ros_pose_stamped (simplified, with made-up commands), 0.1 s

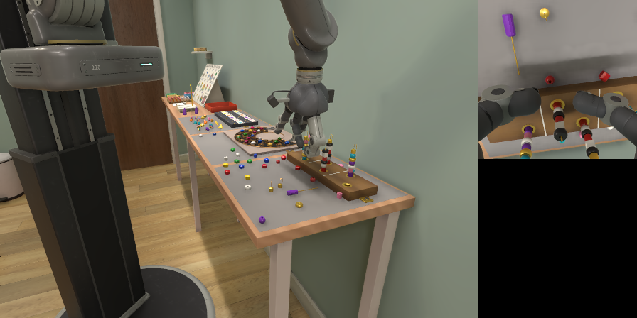R 488 295 897, -3 8 -100, -67 74 8, 29, tips 0 -27 158, 30 125 157, 0 25 160, -30 115 165. Base. Camera 693 -368 1138, -49 79 -36, 86 51 -3
pose: {position: {x: 0.4876, y: 0.2946, z: 0.8974}, orientation: {x: 0.357, y: -0.933, z: -0.043, w: 0.001}}
gripper: {position: 0.0290}
thumb: {thumb_x: 0.0000, thumb_y: -0.0274, thumb_z: 0.1582}
index: {index_x: 0.0303, index_y: 0.1246, index_z: 0.1569}
middle: {middle_x: 0.0000, middle_y: 0.0249, middle_z: 0.1605}
ring: {ring_x: -0.0303, ring_y: 0.1154, ring_z: 0.1648}
base: {forward: 0.0000, left: 0.0000, turn_left: 0.000}

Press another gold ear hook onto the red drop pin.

pose: {position: {x: 0.4633, y: 0.2635, z: 0.8728}, orientation: {x: 0.285, y: -0.957, z: -0.047, w: 0.008}}
gripper: {position: 0.0294}
thumb: {thumb_x: 0.0000, thumb_y: -0.0272, thumb_z: 0.1583}
index: {index_x: 0.0303, index_y: 0.1236, index_z: 0.1578}
middle: {middle_x: 0.0000, middle_y: 0.0255, middle_z: 0.1604}
ring: {ring_x: -0.0303, ring_y: 0.1208, ring_z: 0.1599}
base: {forward: 0.0000, left: 0.0000, turn_left: 0.001}
